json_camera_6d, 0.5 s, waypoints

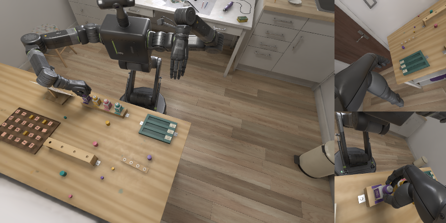R -505 -108 1015, -2 55 84, 88 -38 27, 22, tips 15 27 124, 24 65 125, 6 63 126, -10 40 66, -22 39 59. L 36 -213 816, -3 55 84, 17 -82 54, 96, tips 15 12 123, 21 -106 124, 4 -106 125, -13 -107 122, -28 -104 102. Base. Camera 901, 2 -55 -84
{"right": {"position": [-0.505, -0.108, 1.015], "rotation": [-0.469, -0.746, 0.472, 0.883, -0.382, 0.273], "gripper": 0.022, "thumb": [0.015, 0.027, 0.124], "index": [0.024, 0.065, 0.125], "middle": [0.006, 0.063, 0.126], "ring": [-0.010, 0.040, 0.066], "little": [-0.022, 0.039, 0.059]}, "left": {"position": [0.036, -0.213, 0.816], "rotation": [-0.985, -0.158, 0.072, 0.172, -0.822, 0.543], "gripper": 0.096, "thumb": [0.015, 0.012, 0.123], "index": [0.021, -0.106, 0.124], "middle": [0.004, -0.106, 0.125], "ring": [-0.013, -0.107, 0.122], "little": [-0.028, -0.104, 0.102]}, "base": [0.000, 0.000, 0.000]}

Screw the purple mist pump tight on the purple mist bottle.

{"right": {"position": [-0.505, -0.108, 1.015], "rotation": [0.249, -0.807, 0.535, 0.968, 0.222, -0.117], "gripper": 0.005, "thumb": [0.016, 0.042, 0.121], "index": [0.023, 0.058, 0.123], "middle": [0.006, 0.058, 0.123], "ring": [-0.010, 0.040, 0.061], "little": [-0.020, 0.040, 0.056]}, "left": {"position": [0.036, -0.213, 0.816], "rotation": [-0.985, -0.158, 0.073, 0.172, -0.821, 0.544], "gripper": 0.096, "thumb": [0.015, 0.012, 0.123], "index": [0.021, -0.106, 0.124], "middle": [0.004, -0.106, 0.125], "ring": [-0.013, -0.107, 0.122], "little": [-0.028, -0.104, 0.102]}, "base": [0.000, 0.000, 0.000]}
